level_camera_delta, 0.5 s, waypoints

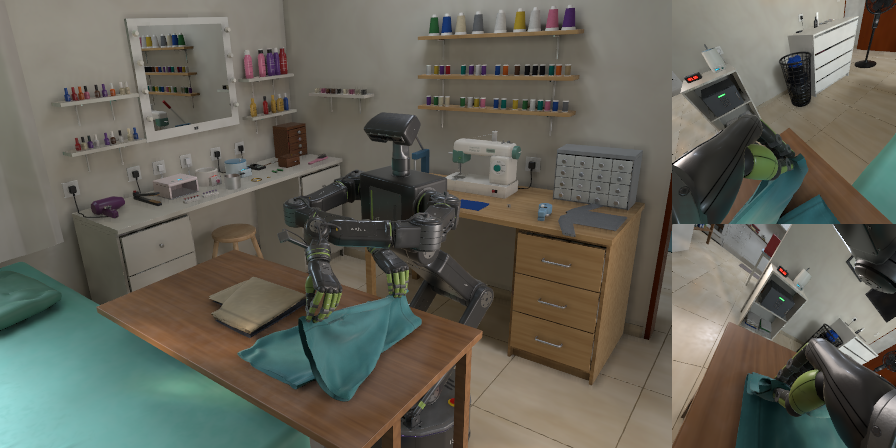R 165 759 1460, 14 96 -23, 50 -27 -82, 2, tips 14 30 124, 21 46 124, 2 48 126, -13 48 122, -27 49 109. L -94 649 1144, -31 91 -27, -52 8 85, 0, tips 13 -38 126, 22 -50 126, 4 -52 126, -13 -47 122, -28 -49 110. Base. Camera 1644, -2 34 94, 100 5 0

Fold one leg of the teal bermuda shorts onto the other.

R477521521500499501498t504527490i498486493m503491495r500499500l500500500 L466530530498501501500t506466484i497518492m500510495r500500499l500500500 B500500500
